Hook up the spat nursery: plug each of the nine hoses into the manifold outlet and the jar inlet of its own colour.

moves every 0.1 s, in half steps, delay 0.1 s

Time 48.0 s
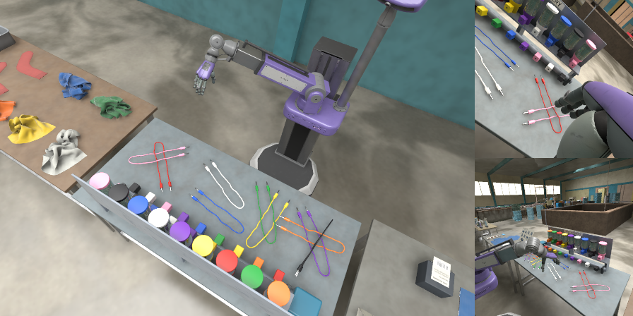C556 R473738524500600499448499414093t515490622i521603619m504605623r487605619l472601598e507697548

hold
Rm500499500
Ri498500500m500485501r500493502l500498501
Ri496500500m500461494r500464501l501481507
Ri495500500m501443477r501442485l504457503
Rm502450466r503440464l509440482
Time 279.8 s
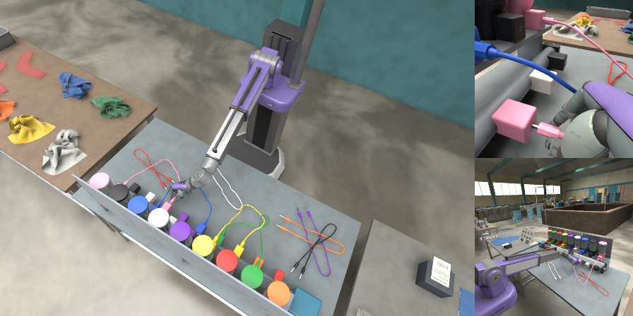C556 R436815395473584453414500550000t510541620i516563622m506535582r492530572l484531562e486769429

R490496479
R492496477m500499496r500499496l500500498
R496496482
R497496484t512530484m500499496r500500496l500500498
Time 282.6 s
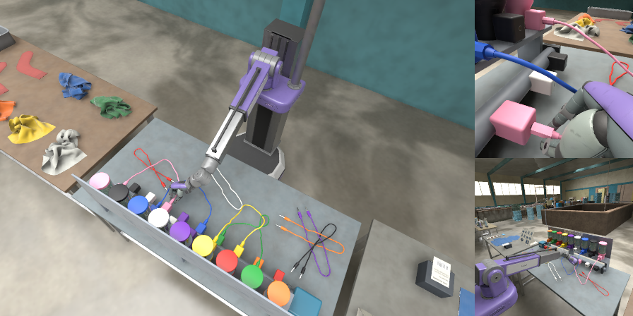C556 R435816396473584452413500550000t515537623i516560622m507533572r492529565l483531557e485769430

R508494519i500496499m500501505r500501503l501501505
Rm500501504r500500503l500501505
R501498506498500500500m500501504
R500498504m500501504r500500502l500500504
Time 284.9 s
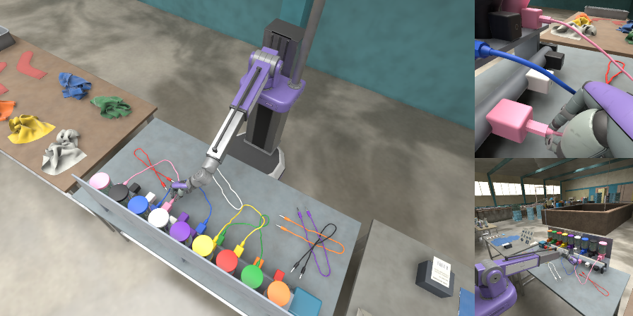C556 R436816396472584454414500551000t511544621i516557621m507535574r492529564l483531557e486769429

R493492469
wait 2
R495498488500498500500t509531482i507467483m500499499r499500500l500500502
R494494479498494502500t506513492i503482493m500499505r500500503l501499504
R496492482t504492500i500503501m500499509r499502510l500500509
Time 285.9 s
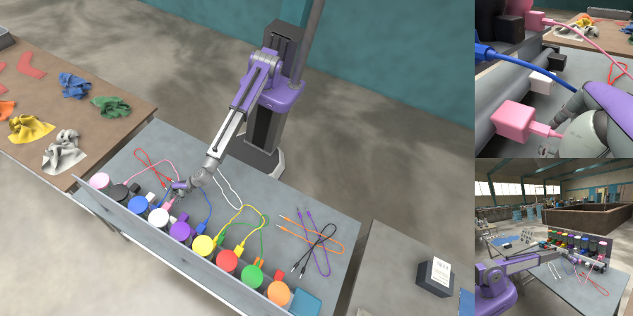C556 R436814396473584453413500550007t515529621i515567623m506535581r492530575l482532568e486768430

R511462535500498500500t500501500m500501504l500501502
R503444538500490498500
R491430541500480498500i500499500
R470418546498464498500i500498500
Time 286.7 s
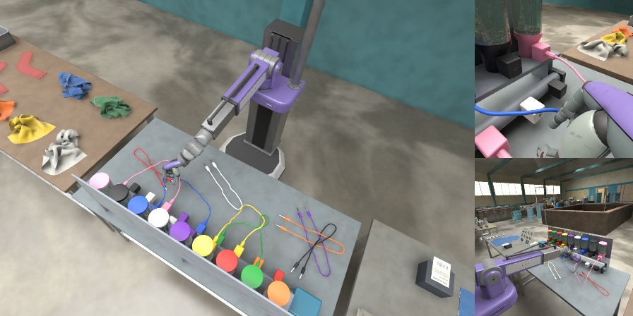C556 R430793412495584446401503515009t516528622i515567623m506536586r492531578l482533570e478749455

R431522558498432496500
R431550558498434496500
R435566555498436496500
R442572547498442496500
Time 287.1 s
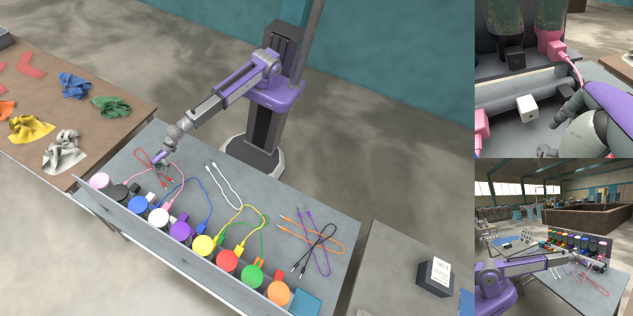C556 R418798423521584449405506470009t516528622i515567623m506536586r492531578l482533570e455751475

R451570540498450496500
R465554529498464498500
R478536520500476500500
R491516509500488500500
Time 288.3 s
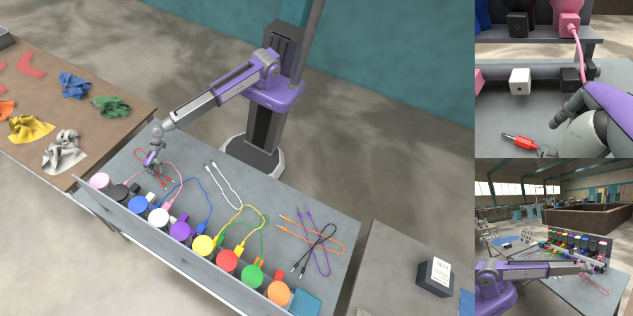C556 R409812431538583459420507440009t516528622i515567623m506536586r491531578l481533570e430765485

hold
hold
R506506495
R515514485500498500500r499500500
R524528474
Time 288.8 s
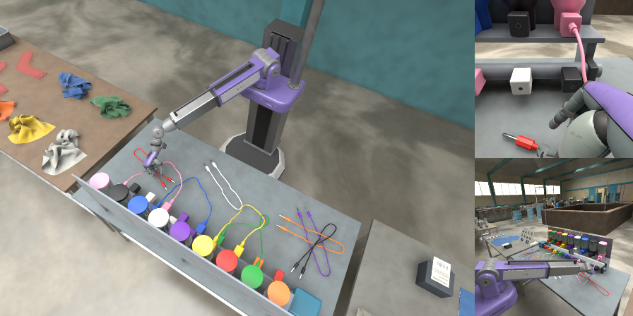C556 R410813430538583459420507440009t516528622i515567623m506536586r492531578l482533570e431765484

R527538468
R525542470
R520540480
R511530489500500500500l501500501
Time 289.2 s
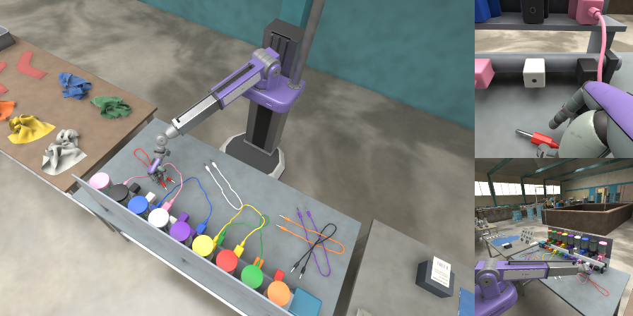C556 R414821424539583459421507439009t516528622i515567623m506536586r491531578l482533570e434771479

R506518497
hold
R502504502r501500499
hold
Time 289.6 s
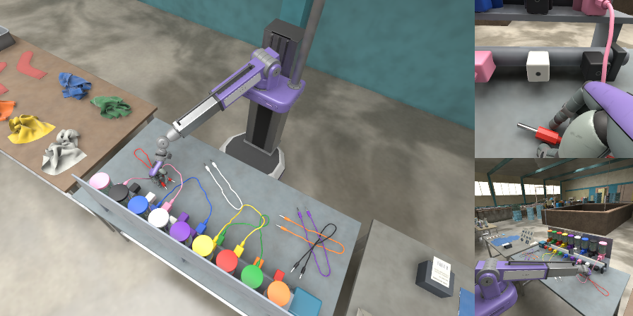C556 R415824423538583459421507439009t516528622i515567623m506536586r491531579l482533571e435775478

hold
Rt499502500i500496499r500500499
R502502502498500498500t500504500i501494499
R502502502500500498500t500504500i501496499
R502500502t500504500i500501500
Rt499503501
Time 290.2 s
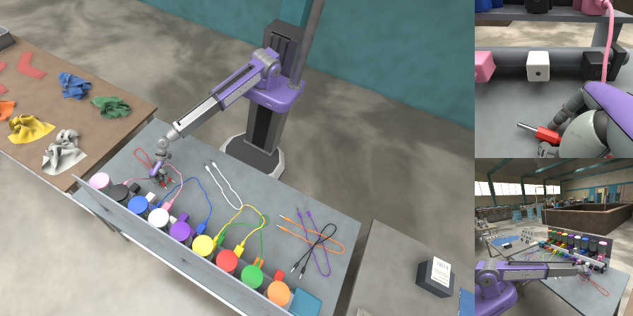C556 R415824423539583459421507439003t515531622i516562622m506536586r492532579l482533571e435775478

R502500500498500498500t499503501i499503501
Rt500504500i499507501
R502500502500500500500t500505500
R502500502500502500500t500506499
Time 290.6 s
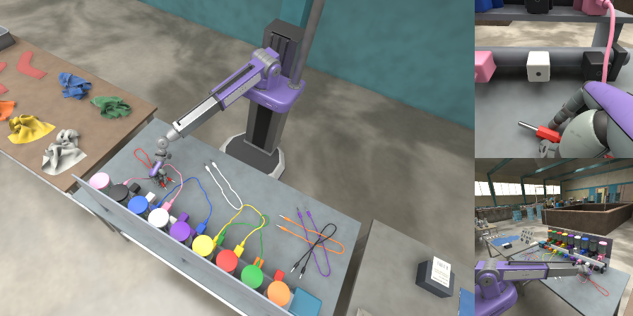C556 R415824423539583459421507439001t515534622i515566623m506536586r492532579l482533571e435775477

R502502502498502498500t500505500
Rt500504500
Rt500504500
Rt500505499
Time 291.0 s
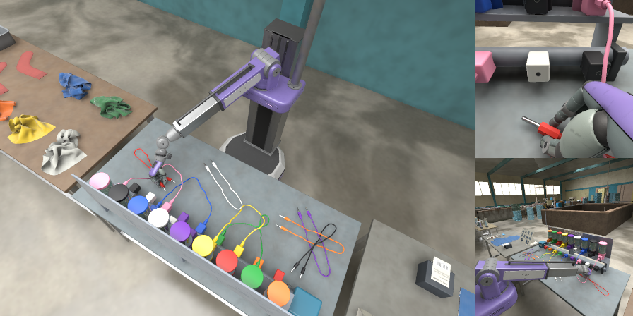C556 R415824423539582459421507439000t515539623i515569623m506537587r492532579l482533571e435775478

Rt500505499
Rt500505499
Rt500505497i501493499
R500498502t501514493i502484497m500498496r500499496l501499497
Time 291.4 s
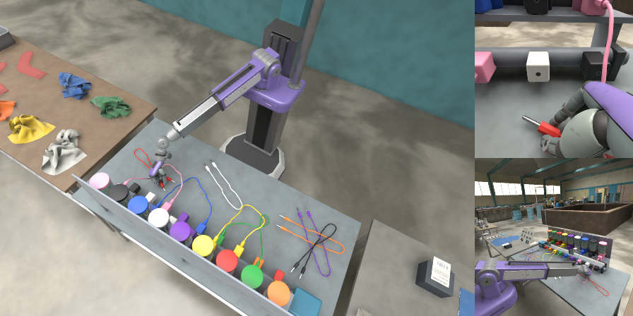C556 R415824423539582459421507439000t516540623i515569623m506537587r492532579l482533571e435775478

Rt502522489i503475494l501499496
R502498502502500500500t503524488i504475493m500498496r500499496
Rm500498496r500499496l502499496
Ri504476493m500498496r500499496l502499496
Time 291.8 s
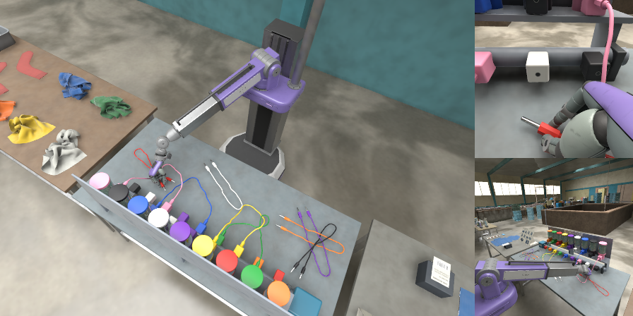C556 R415824423539583459421507439000t516541622i515565623m506536585r492531575l483532567e435775478

Rm500498496r500499496
Rm500498496r500499496l501499496
hold
Rt504529485i504472490m501499496r500499496l500500497
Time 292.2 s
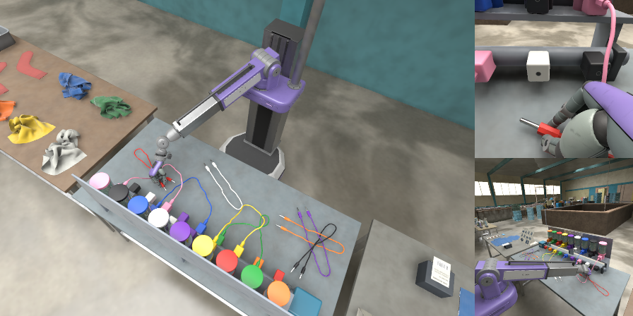C556 R415824423539583460421507439000t516541622i516564623m506535582r492530572l484531563e435775477

R503496506t504531483i504470489m501499496r500499496l500500498
R507492511t502523489i503477493m500499496r500499496l500500498
R509480517t502518492i502483496m500499496r500500496l500500498
R510466519m500499496r500500496
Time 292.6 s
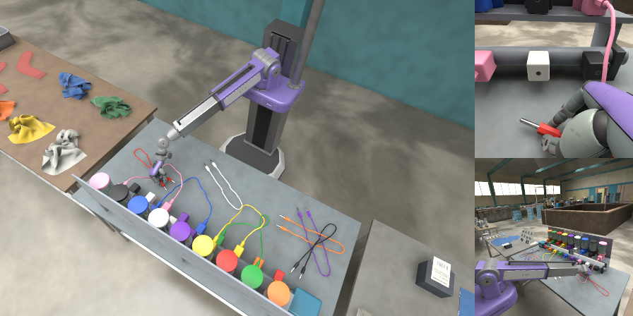C556 R416823424539583460421507439000t515541622i516564623m507535579r492528568l483530559e436774478

R513446515498502500500m500499496l500501499
R515424509496506498500t502519492m500499496r500500497
R524404506494510498500m500499496
R530388504494514496500
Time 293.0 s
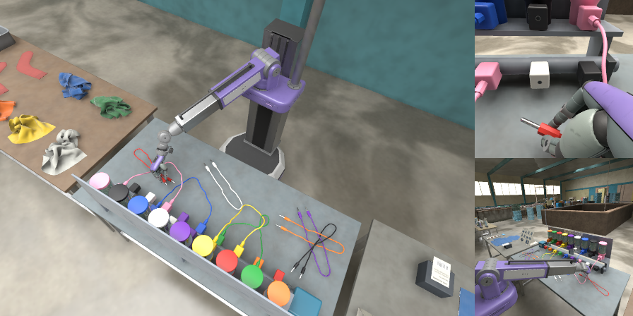C556 R418814427538582458420507441000t515540622i515564623m506534574r492528565l483531557e439766481

R538378507490518495500m501499496
R537374509488524495500t503523489i503480494
R537372515486528495500t504527486i504476492
R537368517486532495500t505530484i505472490
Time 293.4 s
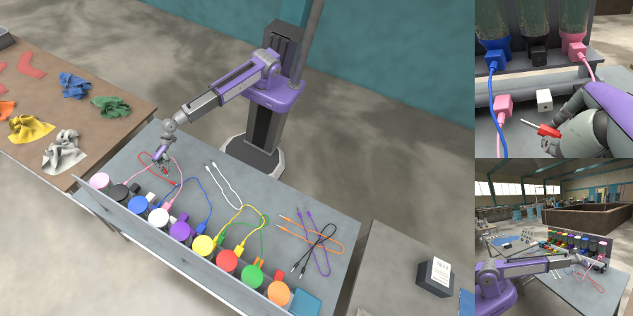C556 R425791427535579449413506451000t514540623i515564622m507533571r492528564l483531557e449748485

R537370519486532495500t506532482i506468488
R535370519484532497500t506535479i507465485
R531370519484532499500t506536478i507463484
R528370520484532499500
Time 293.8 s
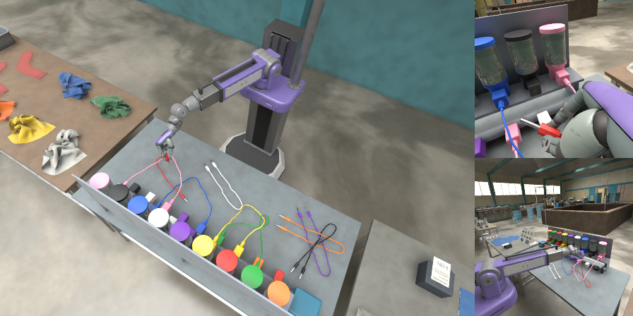C556 R431765430524572435405505470000t514541622i515564622m507533570r492528564l483531557e464729490

R524368524484532499500t507536478
R520370526482530499500
R516370525482530501500
R514370525484530501500
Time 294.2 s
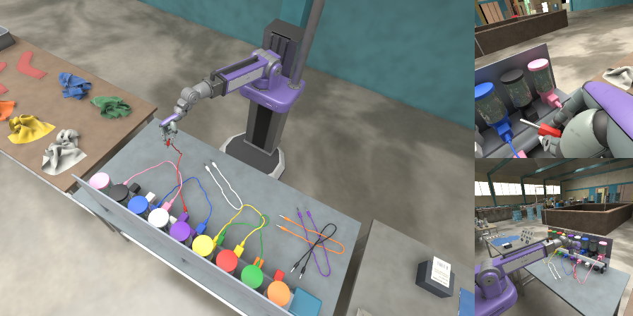C556 R436738434509564424400504491000t514541622i516564622m507533570r492528564l483531557e477711494

R514368525484530503500
R512368527484528503500
R512368527484528505500
R512370527484528505500
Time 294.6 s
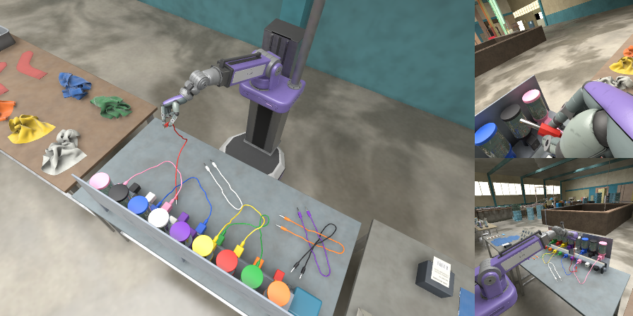C556 R438712439492556417401502511000t514541622i516564622m507533570r492528564l483531557e486694497

R509372533484526505500
R507374539486522505500
R502376544486520505500
R498376550487518507500
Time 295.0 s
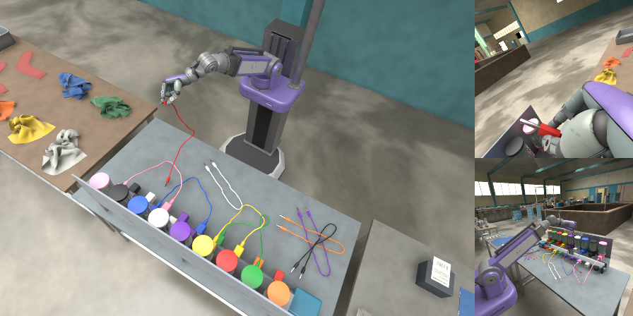C556 R440686445476547415404502528000t514541622i516564622m507533570r492528564l483531557e493678499

R498378554487516507500
R496380554488514505500
R496378554488514505500
R496378554487514507500
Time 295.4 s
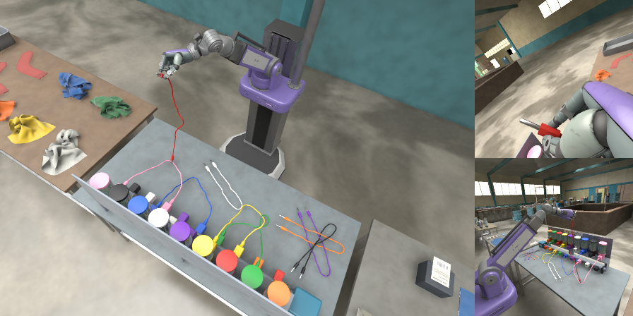C556 R440661455465538415408501539000t514541622i516564622m507533570r492528564l483531557e496661504

R498388550489514507500
R498400544489512507500
R499426532494508505500
R498452522496506504500
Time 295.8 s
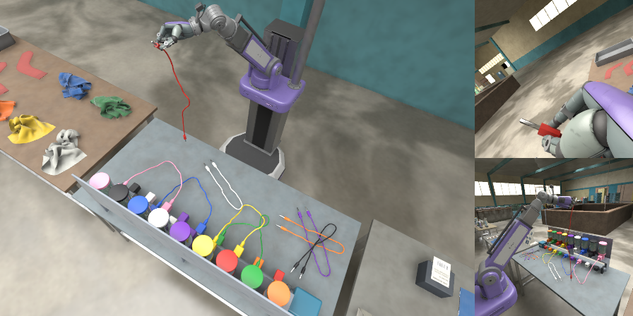C556 R439639465455530416412500547000t514541622i516564622m507533570r492528564l483531557e498645508

R499476512
hold
hold
hold
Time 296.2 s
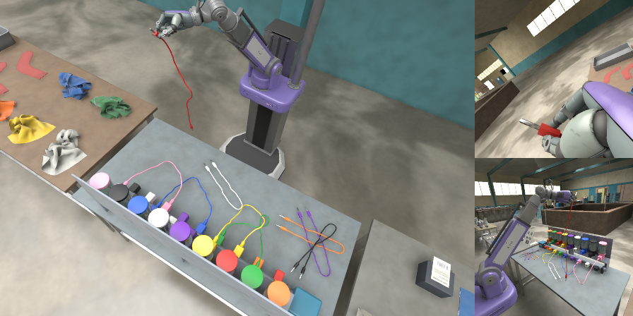C556 R439632468453528416413500549000t514541622i516564622m507533570r492528564l483531557e499640510

hold
hold
R498500502
R496500502
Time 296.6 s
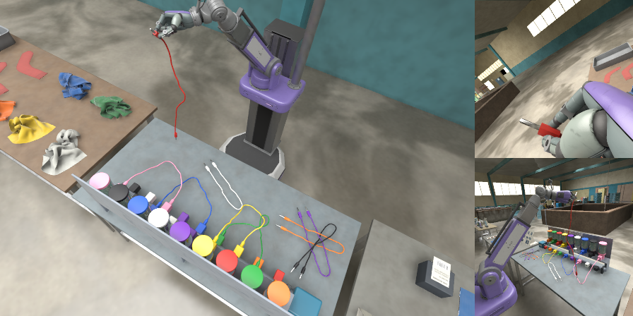C556 R439632468453528416413500549000t514541622i516564622m507533570r492528564l483531557e499640510

hold
hold
hold
hold
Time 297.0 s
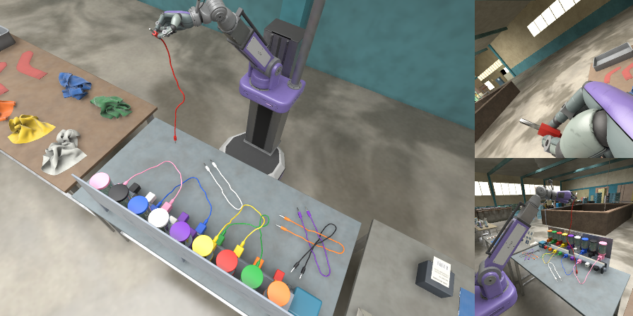C556 R438632468453528416413500549000t514541622i516564622m507533570r492528564l483531557e498640510

hold
hold
hold
hold
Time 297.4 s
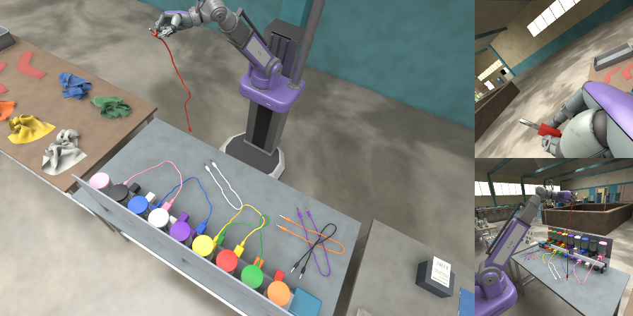C556 R438632468453528416413500549000t514541622i516564622m507533570r492528564l483531557e498640510

hold
hold
hold
hold
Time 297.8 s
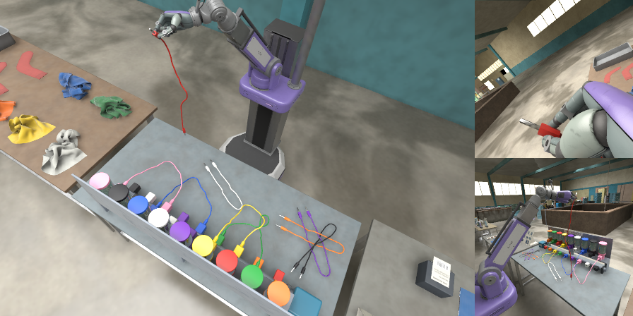C556 R438632468453528416413500549000t514541622i516564622m507533570r492528564l483531557e498640510

hold
hold
hold
hold
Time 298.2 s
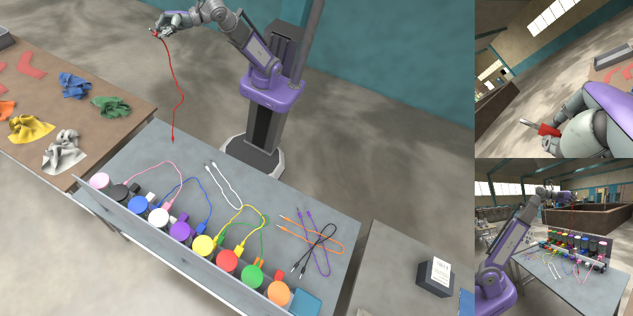C556 R438632468453528416413500549000t514541622i516564622m507533570r492528564l483531557e498640510

Rt508536478
hold
hold
hold
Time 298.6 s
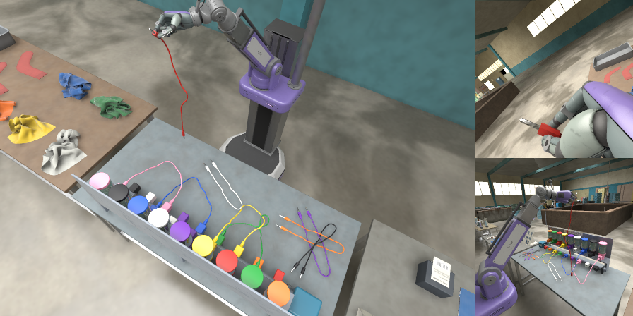C556 R438632468453528416413500549000t515541622i516564622m507533570r492528564l483531557e498640510

hold
hold
hold
hold
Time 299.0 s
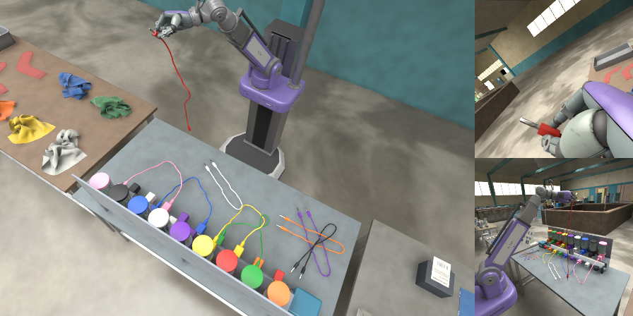C556 R438632468453528416413500549000t515541622i516564622m507533570r492528564l483531557e498640510

hold
B500503500
B500509500
B501516500
